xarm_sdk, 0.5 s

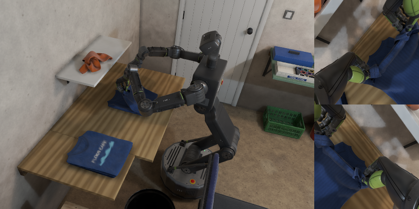R 586 -12 182, -15 -6 -99, 93 34 -16, 1, tips 15 36 124, 21 51 126, 3 51 127, -12 47 122, -27 49 109. L 562 175 182, -14 3 -99, -97 17 14, 0, tips 16 -35 126, 22 -50 126, 3 -50 127, -13 -47 122, -27 -49 109. Base. Camera -156 1484 1327, 25 -72 -65, -92 -39 7
right.set_servo_cartesian([585.7, -11.7, 181.8, -171.0, 0.4, 110.0])
right.set_gripper_position(6)
right.move_thumb(15.2, 35.8, 124.3)
right.move_index(21.3, 51.5, 126.0)
right.move_middle(3.0, 51.4, 126.5)
right.move_ring(-12.5, 47.2, 121.8)
right.move_little(-27.1, 48.7, 109.0)
left.set_servo_cartesian([562.0, 175.2, 181.8, 171.7, 0.1, -100.1])
left.set_gripper_position(0)
left.move_thumb(15.6, -35.0, 125.5)
left.move_index(21.7, -50.4, 125.7)
left.move_middle(2.9, -49.6, 126.8)
left.move_ring(-12.8, -47.0, 122.1)
left.move_little(-27.1, -48.6, 109.0)
base.move(0.0, 0.0, 0.0)

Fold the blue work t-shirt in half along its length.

right.set_servo_cartesian([624.4, -6.2, 121.1, -165.9, 0.4, 109.8])
right.set_gripper_position(0)
right.move_thumb(21.8, 81.2, 97.4)
right.move_index(18.0, 22.7, 110.8)
right.move_middle(5.4, 36.0, 117.8)
right.move_ring(-12.4, 47.0, 121.7)
right.move_little(-27.0, 48.6, 109.0)
left.set_servo_cartesian([600.3, 180.4, 119.8, 166.0, 0.1, -99.8])
left.move_thumb(21.6, -85.0, 96.5)
left.move_index(17.3, -22.5, 110.7)
left.move_middle(5.8, -33.9, 117.7)
left.move_ring(-12.7, -46.8, 122.1)
left.move_little(-27.0, -48.6, 109.0)
